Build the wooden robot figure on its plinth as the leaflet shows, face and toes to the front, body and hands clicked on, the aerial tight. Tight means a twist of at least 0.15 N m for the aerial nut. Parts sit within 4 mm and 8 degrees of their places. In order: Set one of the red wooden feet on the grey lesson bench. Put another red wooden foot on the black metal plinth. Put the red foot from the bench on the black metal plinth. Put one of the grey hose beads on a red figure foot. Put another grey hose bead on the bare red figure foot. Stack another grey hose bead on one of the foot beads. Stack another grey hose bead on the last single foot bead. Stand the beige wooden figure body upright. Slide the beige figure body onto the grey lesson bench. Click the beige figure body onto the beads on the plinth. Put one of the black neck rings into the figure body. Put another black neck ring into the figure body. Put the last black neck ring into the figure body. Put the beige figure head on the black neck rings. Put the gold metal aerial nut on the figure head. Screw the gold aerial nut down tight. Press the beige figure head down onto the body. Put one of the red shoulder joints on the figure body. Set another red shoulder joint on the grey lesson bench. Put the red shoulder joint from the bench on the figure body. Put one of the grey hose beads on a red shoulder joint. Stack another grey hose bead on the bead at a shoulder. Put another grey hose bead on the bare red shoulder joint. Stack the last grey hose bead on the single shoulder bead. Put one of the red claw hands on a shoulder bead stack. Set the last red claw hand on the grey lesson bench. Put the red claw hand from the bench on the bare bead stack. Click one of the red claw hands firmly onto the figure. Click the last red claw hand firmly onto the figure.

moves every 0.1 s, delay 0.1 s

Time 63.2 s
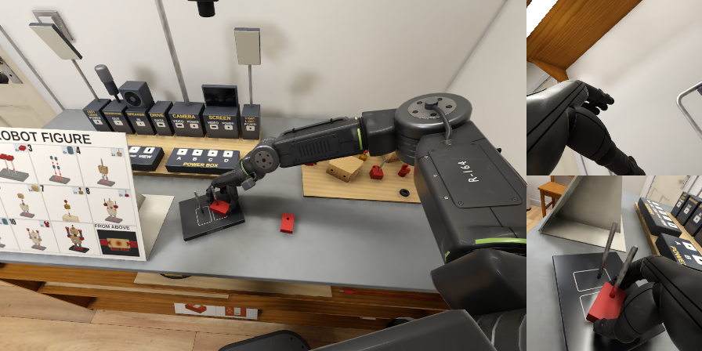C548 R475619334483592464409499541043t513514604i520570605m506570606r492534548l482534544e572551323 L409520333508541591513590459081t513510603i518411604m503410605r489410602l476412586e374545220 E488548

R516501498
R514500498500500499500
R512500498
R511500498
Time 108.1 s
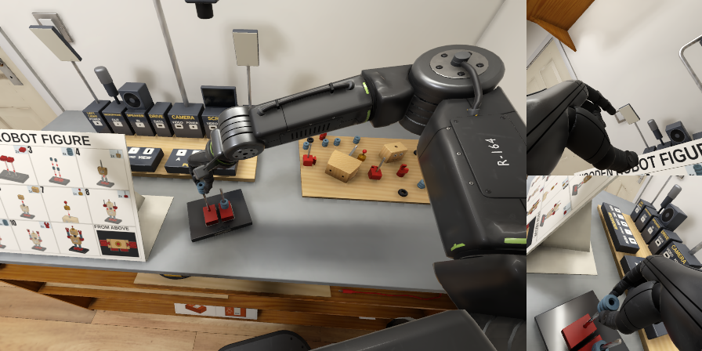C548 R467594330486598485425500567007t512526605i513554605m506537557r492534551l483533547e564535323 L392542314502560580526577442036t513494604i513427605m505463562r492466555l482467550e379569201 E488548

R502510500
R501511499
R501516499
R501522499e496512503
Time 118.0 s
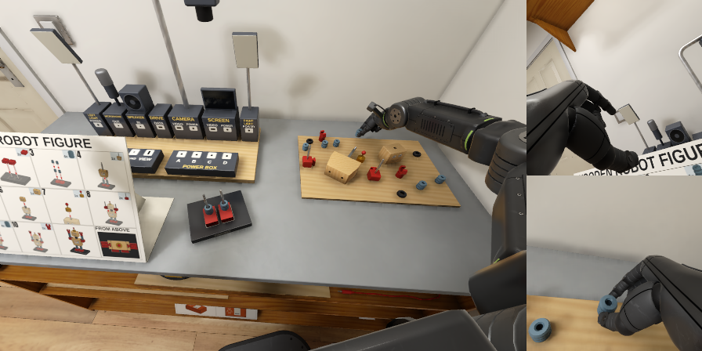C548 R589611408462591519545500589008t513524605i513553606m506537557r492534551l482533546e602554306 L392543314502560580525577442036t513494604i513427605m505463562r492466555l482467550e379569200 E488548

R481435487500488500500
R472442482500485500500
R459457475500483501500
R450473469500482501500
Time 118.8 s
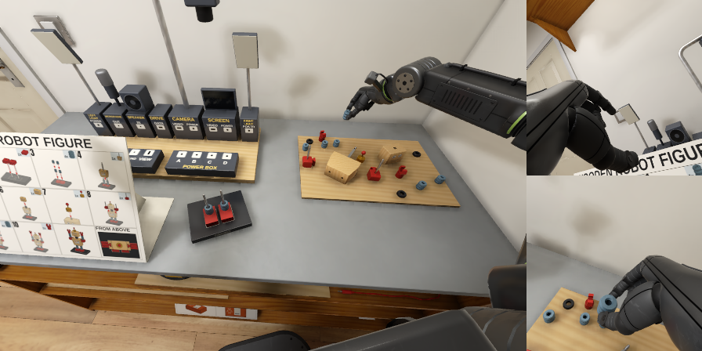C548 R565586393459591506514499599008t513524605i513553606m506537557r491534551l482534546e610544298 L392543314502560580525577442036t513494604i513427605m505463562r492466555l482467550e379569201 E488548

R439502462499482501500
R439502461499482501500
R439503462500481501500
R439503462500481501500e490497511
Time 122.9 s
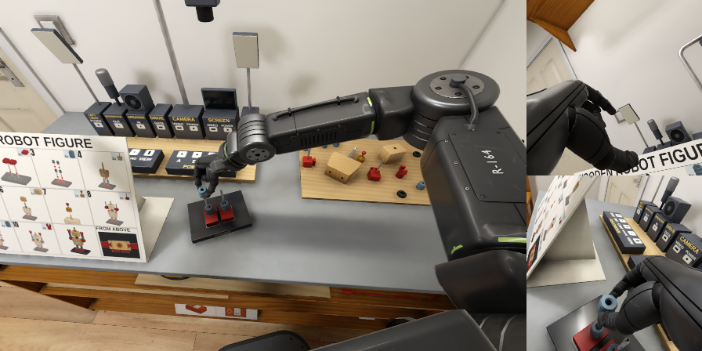C548 R467599331472591469426500567008t513524605i513553606m506537557r491534551l482534546e570542323 L392543314502560580526577442036t513494604i513427605m505463562r492466555l482467550e379569200 E488548

R501518499
R502526499e494511502
R502528499e494513502
R502525499e495514502
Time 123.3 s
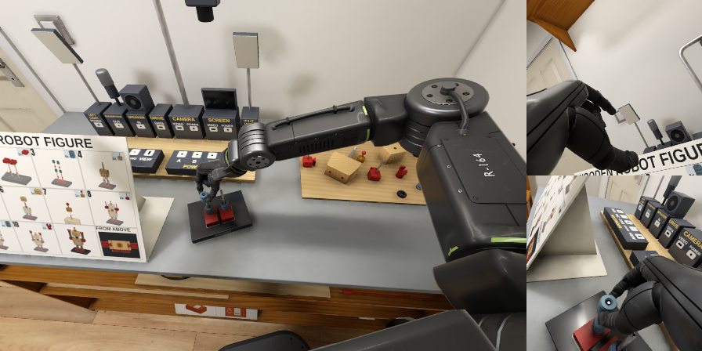C548 R467604331472591469426500567008t513524605i513553606m506537557r491534551l482534546e569545324 L392543314502560580526577442036t513494604i513427605m505463562r492466555l482467550e379569201 E488548

R501515500e497511500 Le500500501
Re497507501
hold
hold
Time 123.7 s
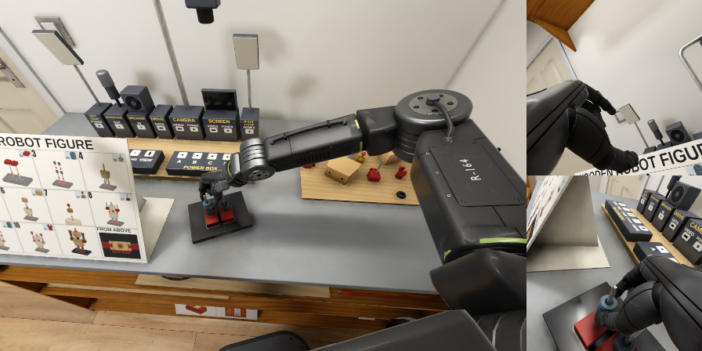C548 R467612331472591469426500567008t513524605i513553606m506537557r491534551l482534546e568550324 L392544314502560580526577442036t513494604i513427605m505463562r492466555l482467550e379570200 E488548

R501500499
hold
hold
Rt500503499i501497499
Rt500499500i500499500
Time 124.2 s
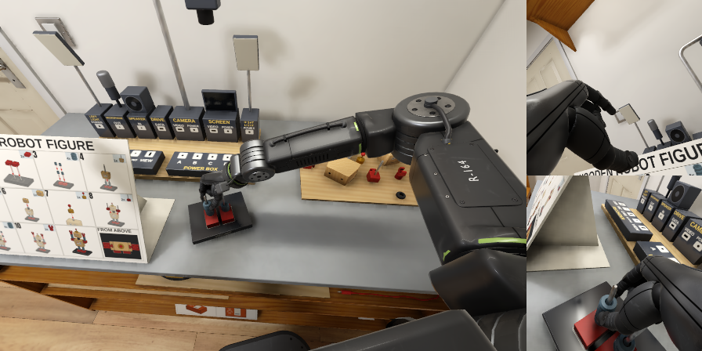C548 R467612331472591469426499567008t513524605i513553606m506537557r491534551l482534546e568551324 L392545314502560580526577442036t513494604i513427605m505463562r492466555l482467550e380571200 E488548

Ri500501500
Rt500499500i499502500
Rt500498500i500503500
Rt500497500i500503500
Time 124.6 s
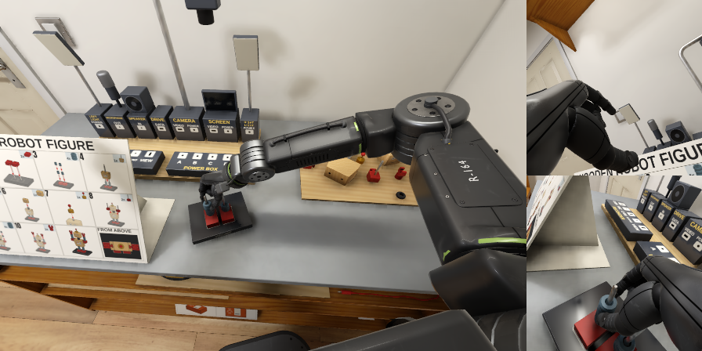C548 R467613331472591469426500567011t513522605i513555606m506536557r491534551l482534546e568551324 L392545314502560580526577442036t513494604i513427605m505463562r492466555l482467550e380570200 E488548

Rt500495500i500506500m500500502r500500502l500500501
Rm500501503r500499502l500499502
Rm499500504r500500504l501499502
Rm499500503r500500502l501499502
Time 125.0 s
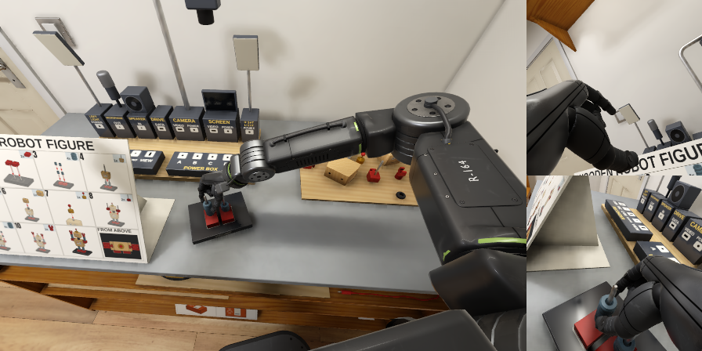C548 R467613331472591469426500567018t513518605i513561606m506537559r491534552l482533547e568551324 L392545314502560580526577442036t513494604i513427605m505463562r492466555l482467550e380570200 E488548

Rm500500502r500500502
Rl500500502
R501495499m500500501r500500501
R501487499
R502475499
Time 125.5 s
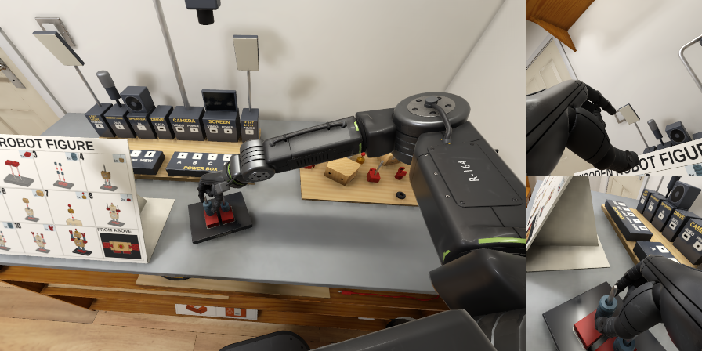C548 R467612331472591469426500567019t513517605i513562606m505537562r491534555l482533550e568550324 L392545314502560580526577442036t513494604i513427605m505463562r492466555l482467550e380570200 E488548

R503462500
R513458507500502500500
R529462518499506500500e529477490
R545472528498510501500e539486486
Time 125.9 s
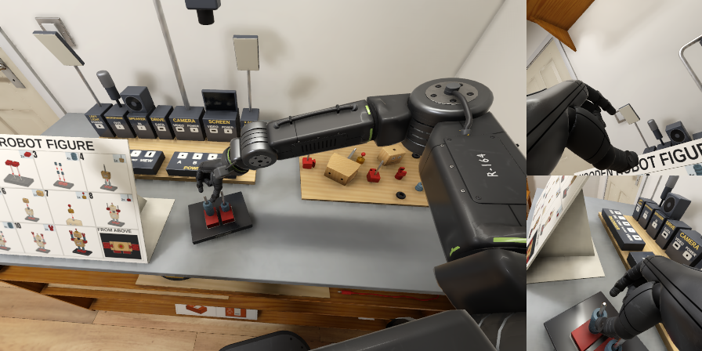C548 R469601332471591470426499568019t513517605i513562606m505537562r491534555l482533550e571545323 L392545314502560580526577442036t513494604i513427605m505463562r492466555l482467550e380571200 E488548

R555482534498513502500e547493482
R559489537498514503500e549500479
R560492537498514503500e545503478
R560493538498514502500e542505477
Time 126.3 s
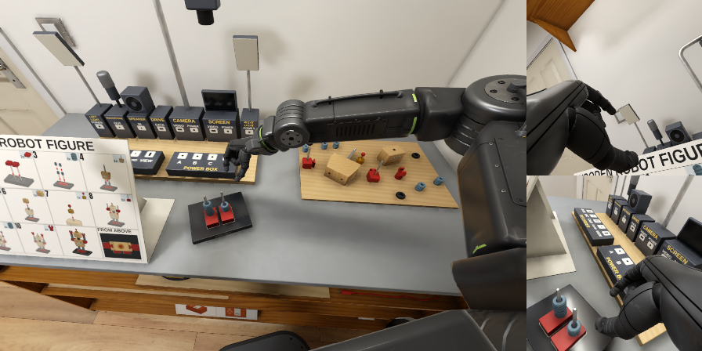C548 R485595344465589472437499578019t513517605i513562606m505537562r491534555l482533550e585541318 L392545314502560580525577442036t513494604i513427605m505463562r492466555l482467550e379570200 E488548

R561493538498514502500e537504477
R561493538498515502500
R561493538498515503500
R560492538498515503500
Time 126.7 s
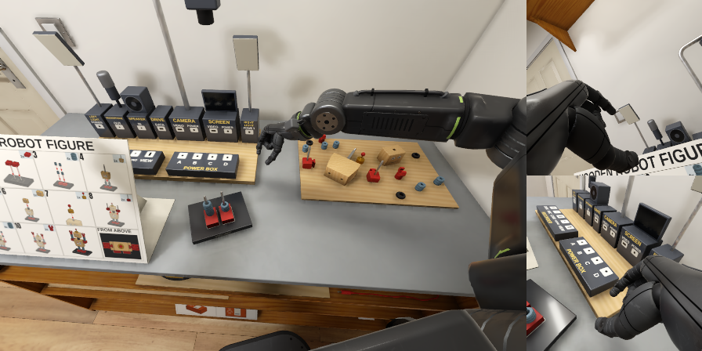C548 R505592356458588476451500587019t513517605i513562606m505537562r491534555l482533550e598543310 L392545314502560580526577442036t513494604i513427605m505463562r492466555l482467550e379571200 E488548

R560492538499514503500
R560492538499514502500
R560493537499514502500e515502485
R560493537499515503500
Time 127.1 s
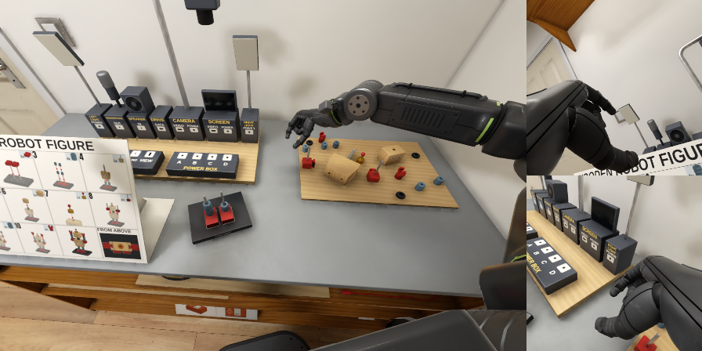C548 R524590369452586482465500594019t513517605i513562606m505537562r491534555l482533550e606545303 L392545314502560580525577442036t513494604i513427605m505463562r492466555l482467550e379570200 E488548

R560493537500515503500
R560493537500515503500
R560493538500515503500
R560493538500515503500
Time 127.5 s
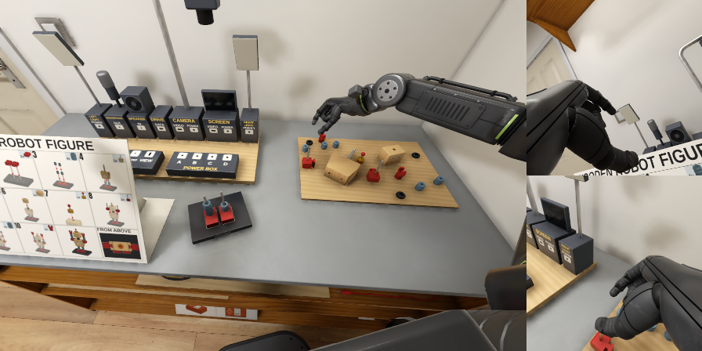C548 R544587382446584490481500598019t513517605i513562606m505537562r491534555l482533550e610546299 L392545314502560580525577442036t513494604i513427605m505463562r492466555l482467550e379570200 E488548

R559493537500515503500
R558498537500515503500e494502506
R556507535500515503500e491503510
R550523532501515502500e490509511
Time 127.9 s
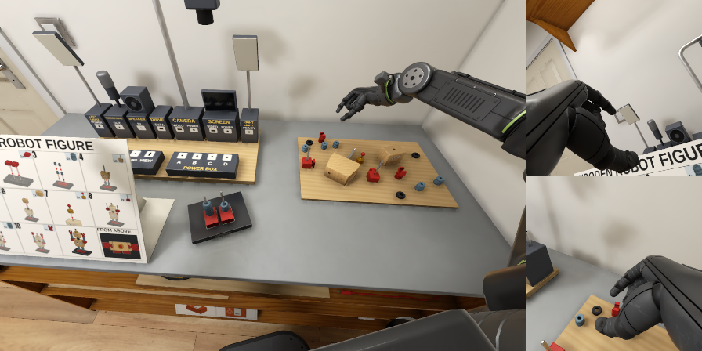C548 R564586395442581498498501600019t513517605i513562606m505537562r491534555l482533550e610548299 L392545314502560580525577442036t513494604i513427605m505463562r492466555l482467550e379571200 E488548

R540540525501515502500
R528555517501514502500
R518563510501512502500
R510561505501509501500
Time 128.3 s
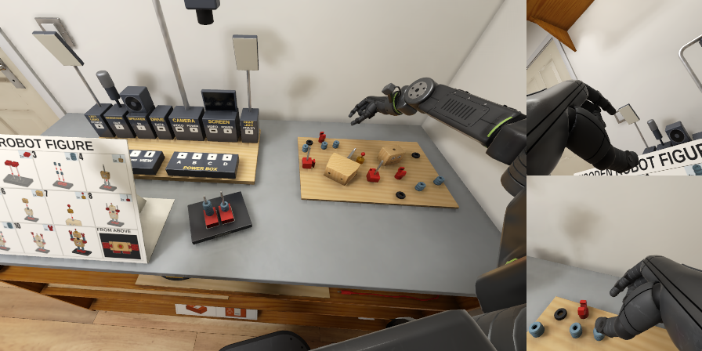C548 R577599403440579508514500599019t513517605i513562606m505537562r491534555l482533550e607552303 L392545314502560580525577442036t513494604i513427605m505463562r492466555l482467550e379570200 E488548

R505551502501506501500
R501536500
hold
R500507499
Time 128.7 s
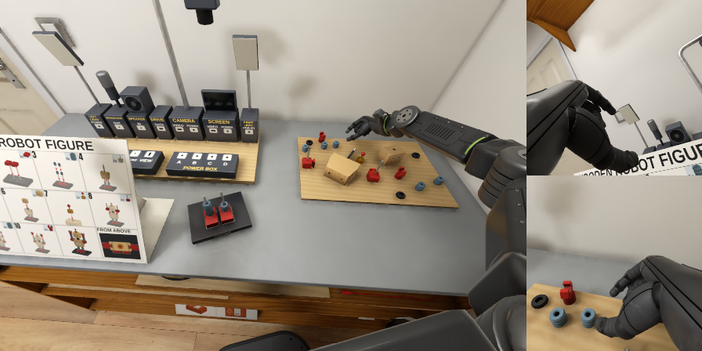C548 R579615405439578513520500598019t513517605i513562606m505537562r491534555l482533550e604561304 L392545314502560580525577442036t513494604i513427605m505463562r492466555l482467550e379570200 E488548

hold
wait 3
R499499499
R498499499
hold
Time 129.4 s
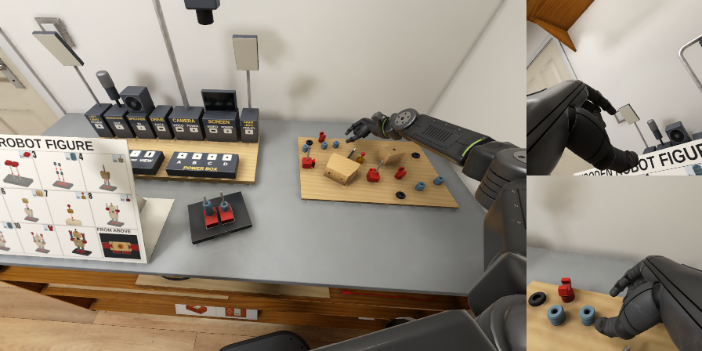C548 R579616405440579513521500598019t513517605i513562606m505537562r491534555l482533550e604562304 L392545314502560580525577442036t513494604i513427605m505463562r492466555l482467550e379570200 E488548

hold
hold
R491504500 Le498504504
R483510501
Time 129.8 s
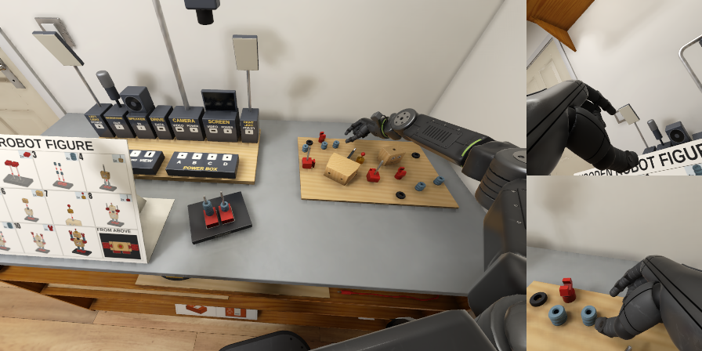C548 R578616405440579513521500598019t513517605i513562606m505537562r491534555l482533550e604562304 L392545314502560580525577442036t513494604i513427605m505463562r492466555l482467550e379570200 E488548

R479515502
R482516502
R489518500
R495517500
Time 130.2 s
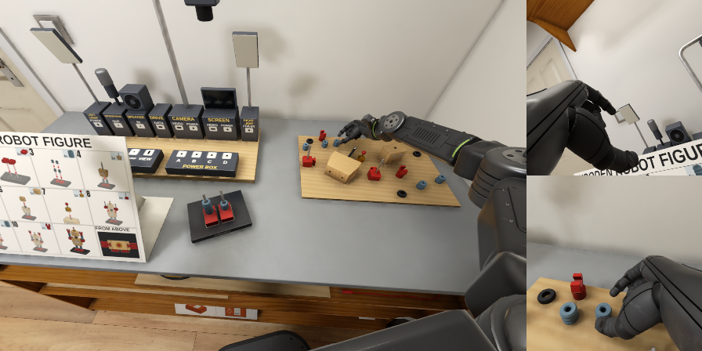C548 R572619406440579513521500598019t513517605i513562606m505537562r491534555l482533550e602563306 L392543314502560580525577442036t513494604i513427605m505463562r492466555l482467550e379570201 E488548

R498513499
hold
hold
R500499499
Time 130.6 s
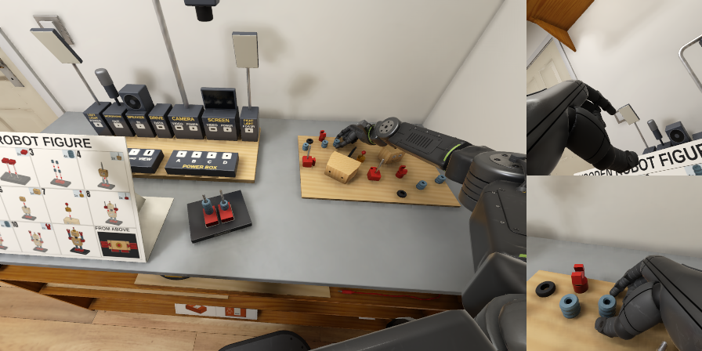C548 R571623406440579513520500598019t513517605i513562606m505537562r491534555l482533550e600566307 L392543314502560580525577442036t513494604i513427605m505463562r492466555l482467550e379570201 E488548

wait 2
Rt500506500i500493500
hold
Rt500506500i500493500
Rt500505500i500493500
Rt500505500i501493500
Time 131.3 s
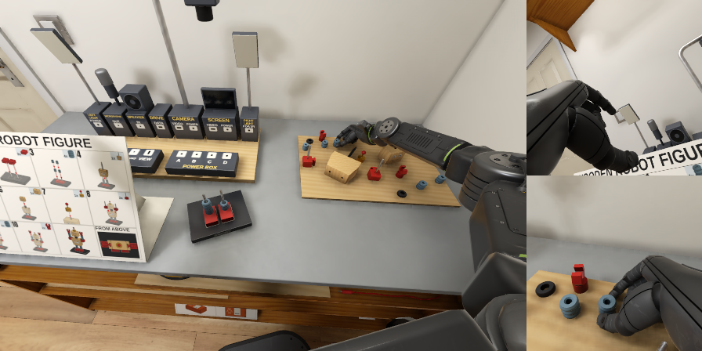C548 R571623406440579513521500598010t513523605i513555606m505537562r491534555l482533550e600566307 L392543314502560580525577442036t513494604i513427605m505463562r492466555l482467550e379570201 E488548

Rt500503499i501495499
Rt500506498i501493497m500500498r500500498l500500498
Rm500500497
R500494499t501510498i501492498r500500497l501500498
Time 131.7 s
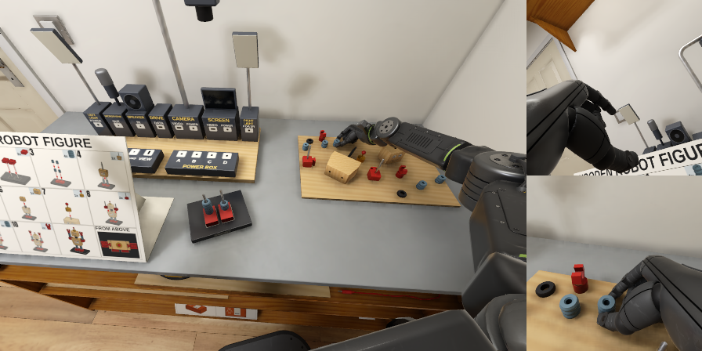C548 R571623406440579513521500598009t513523605i513552606m505537562r491534555l482533549e600566307 L392543314502560580525577442036t513494604i513427605m505463562r492466555l482467550e379570201 E488548

R500485499t501509498m500500497l501501498
R500470498
R499455497i501491498m500500498r500501498
R496441495
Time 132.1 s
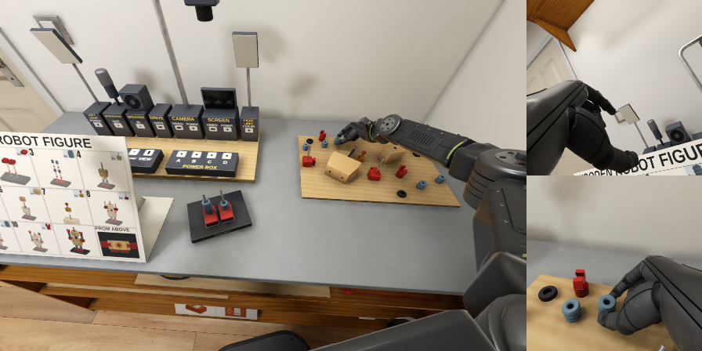C548 R571619406440579513521500598008t513524605i513552606m505537558r492534552l482534547e601563306 L392543314502560580525577442036t513494604i513427605m505463562r492466555l482467550e379570201 E488548

R492433492500498500500e513464492 Le499499501
R484433487500497500500
R474438479500496500500
R463453470499496500500
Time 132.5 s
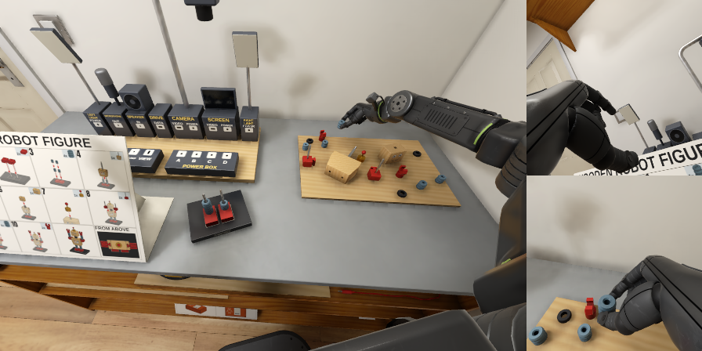C548 R569599404440579513519499598008t513524605i513552606m505537557r492535551l482534546e606552303 L392543314502560580525577442036t513494604i513427605m505463562r492466555l482467550e379570201 E488548

R453471462499495500500
R447488457500495500500
R443499455500495500500e506491492
R441503454500494501500e503494496
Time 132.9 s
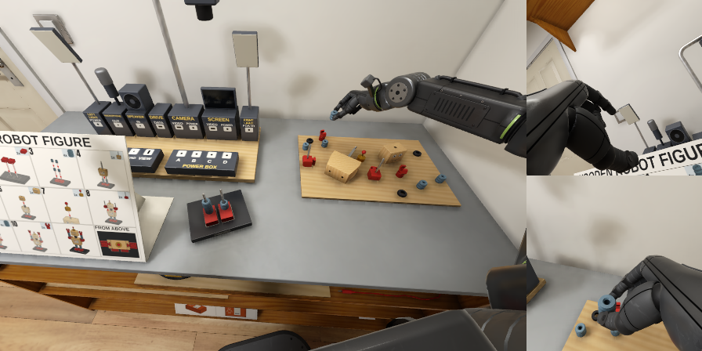C548 R555587394440579510515500599008t513524605i513552606m505537557r492535551l482534546e610545298 L392542314502560580525577442036t513494604i513427605m505463562r492466555l482467550e379569201 E488548

R441505453499494501500e499494500
R441506453499494501500
R442506453499495500500
R442505454500495500500
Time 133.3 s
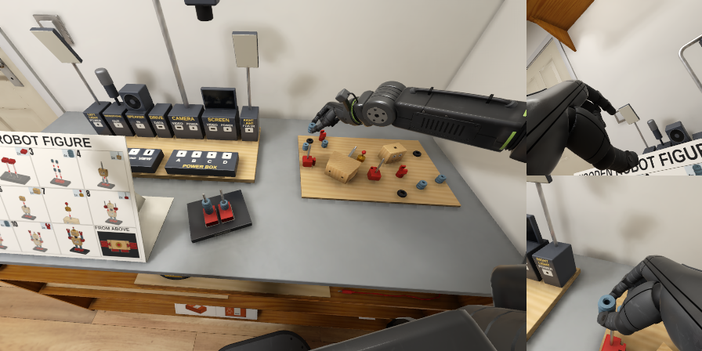C548 R536588379439579506510500600008t513524605i513552606m505537557r492535551l482534546e611543297 L392543314502560580525577442036t513494604i513427605m505463562r492466555l482467550e379569201 E488548

R442505454500495500500
R442505454500495501500
R442505454500495501500e478500522
R443506454500495501500
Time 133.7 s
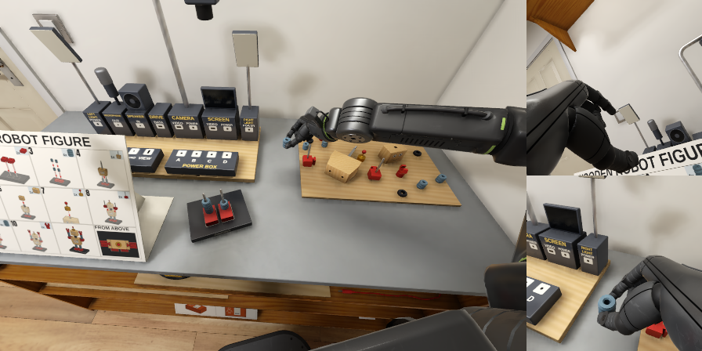C548 R517590364439579503505499600008t513524605i513552606m505537557r492535551l482534546e607544302 L392542314502560580526577442036t513494604i513427605m505463562r492466555l482467550e379569201 E488548

R443505454500495501500
R443505454500495501500
R444504455500495501500e458504529
R450504460500495500500e459503526
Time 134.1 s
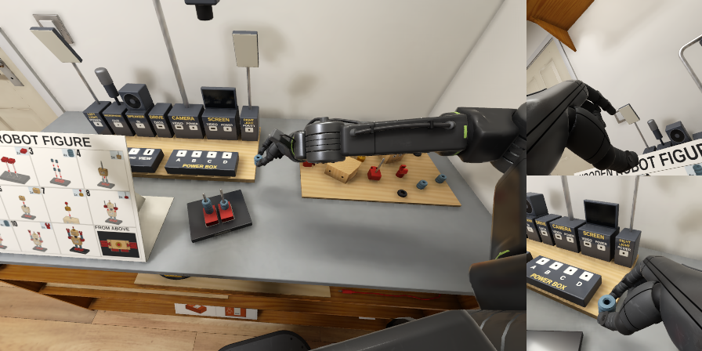C548 R498592349438579500499499600008t513524605i513552606m505537557r492535551l482534546e598545310 L392542314502560580526577442036t513494604i513427605m505463562r492466555l482467550e379569201 E488548

R460503467e463502521
R473503477500497500500e473501514
R486501487e485500507
Re494500503
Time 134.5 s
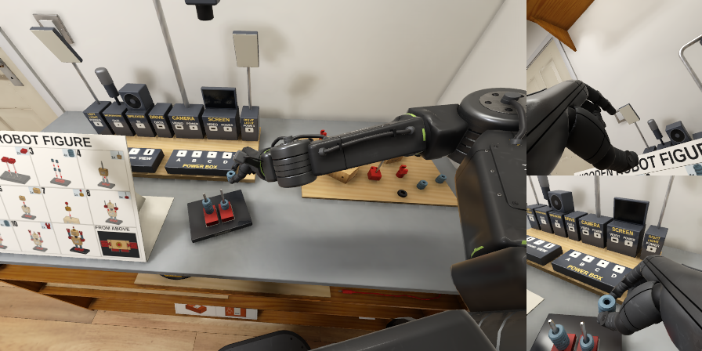C548 R483594338439579498495499600008t513524605i513552606m505537557r492535551l482534546e586546318 L392543314502560580526577442036t513494604i513427605m505463562r492466555l482467550e379569201 E488548

hold
hold
Rt499508498m500500499l500500499
R500500499
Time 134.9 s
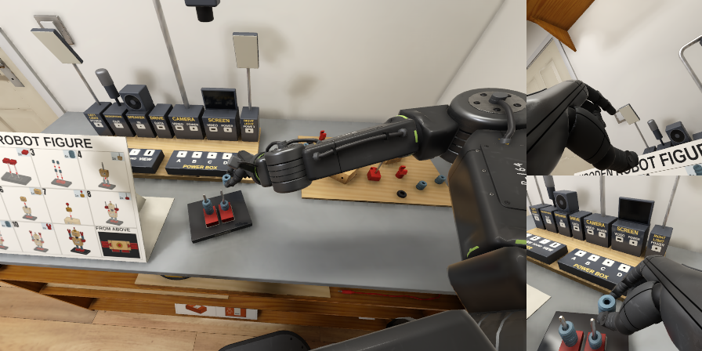C548 R481595337439579497494499600008t513524605i513552606m505537557r492535551l482534546e584546319 L392543314502560580526577442036t513494604i513427605m505463562r492466555l482467550e379570201 E488548

R494500495
R488501491500500501500
R487504490
R491507493
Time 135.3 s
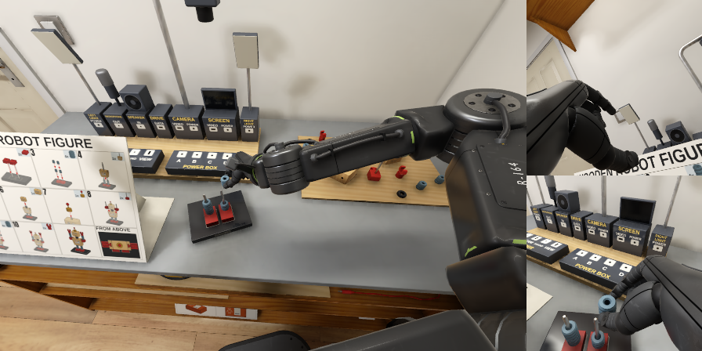C548 R480595336438579497494499600008t512524605i513552606m505537556r492535551l482534546e582547319 L392543314502560580526577442036t513494604i513427605m505463562r492466555l482467550e379570201 E488548

R496509496
R500510498t501508498
R501510499
R501510500
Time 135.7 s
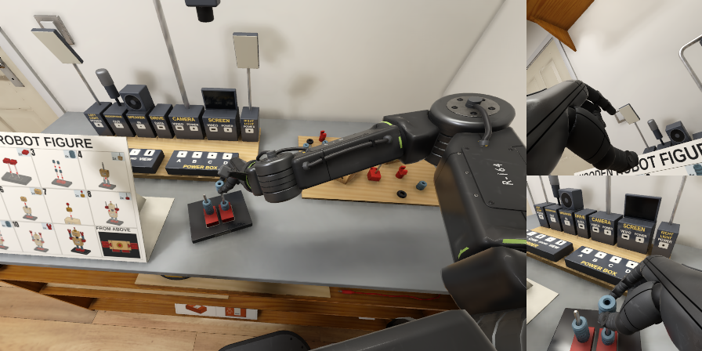C548 R477597334438578497494500600008t512524605i513552606m505537556r492535551l482534546e579549321 L392543314502560580526577442036t513494604i513427605m505463562r492466555l482467550e379570201 E488548

R501510500
R501511499
R501518499e498510501
R501525499e497514501
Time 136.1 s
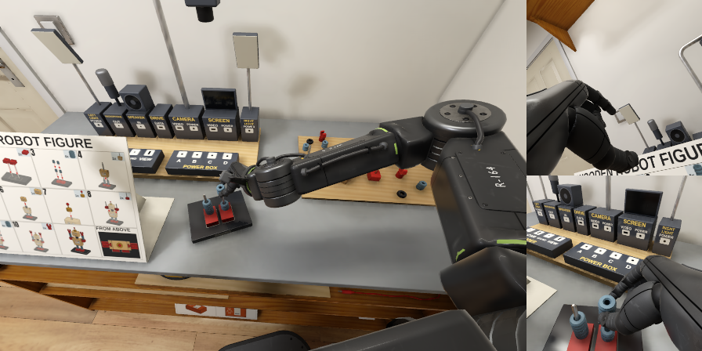C548 R477601334438578497494499600008t512524605i513552606m505537556r492535551l482534546e579552321 L392543314502560580526577442036t513494604i513427605m505463562r492466555l482467550e379570201 E488548

R501528499
R501524499
R502516499
hold
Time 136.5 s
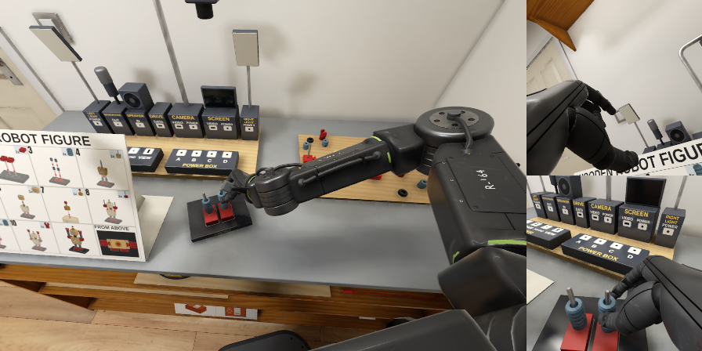C548 R477608334438578497494499600008t512524605i513552606m505537556r492535551l482534546e578555321 L392542314502560580526577442036t513494604i513427605m505463562r492466555l482467550e379569201 E488548

hold
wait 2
Rt501504499i501495499
Rt499500500i499500500
Rt500499500i500501500
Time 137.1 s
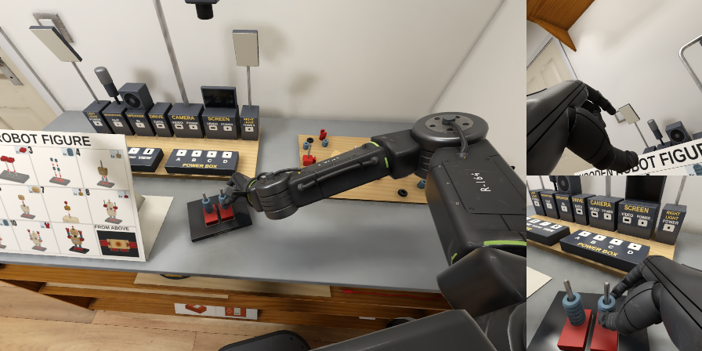C548 R477610334438578497494499600008t513524605i513552606m505537556r492535551l482534546e578557321 L392542314502560580526577442036t513494604i513427605m505463562r492466555l482467550e379569201 E488548

Rt500498500i500502500
Rt500498500i500502500
Rt500497500i500503500
Rt500495500i500507499m500500502r500500502l500500501
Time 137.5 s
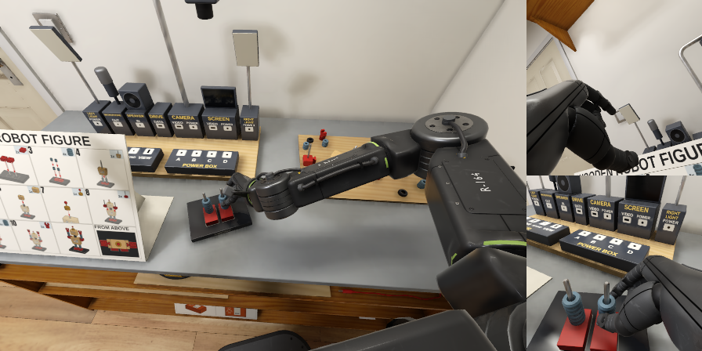C548 R477610334438578497494499600011t513521605i513554607m505537556r492535551l482534546e578557321 L392542314502560580526577442036t513494604i513427605m505463562r492466555l482467550e379569201 E488548

Rt500498500i500505499m500499503r500499502
Rm500499503r500499504l500500501
Rt500501500i499500500m500499503l500500501
R501496499i500499500m500501503l500500501
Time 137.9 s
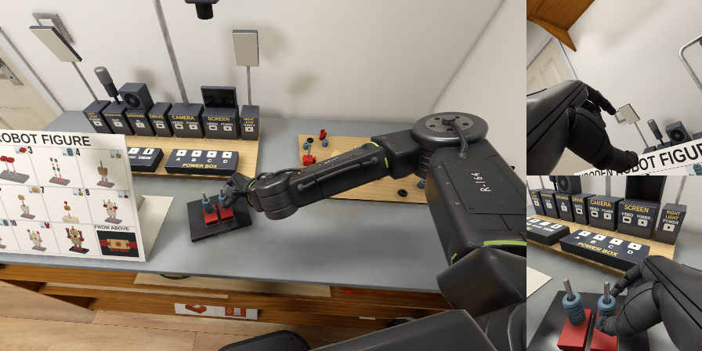C548 R477610334438578497494499600017t513518605i513560606m505536559r492534553l482534547e578557321 L392542314502560580526577442036t513494604i513427605m505463562r492466555l482467550e379569201 E488548

R501489499m500500502r500500501l500500501
R501479499m500501501l500500501
R501471500l500500501e501480500
R501469500m500501501l501499502e501479501
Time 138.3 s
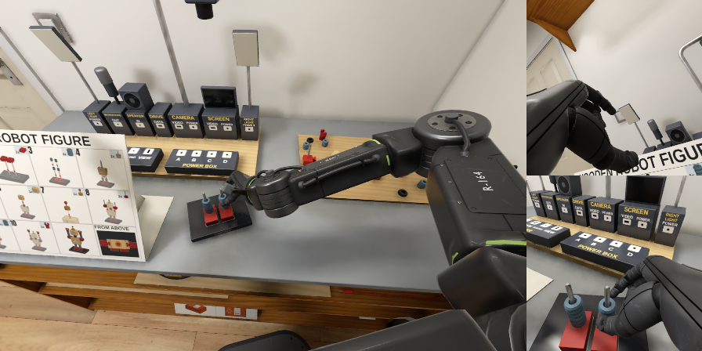C548 R477607334438578497494499600016t513519605i513559606m505536562r492534555l482534548e579556321 L392542314502560580526577442036t513494604i513427605m505463562r492466555l482467550e379569201 E488548

R501472499501500500500m500500501e501479500
R501480499
hold
hold
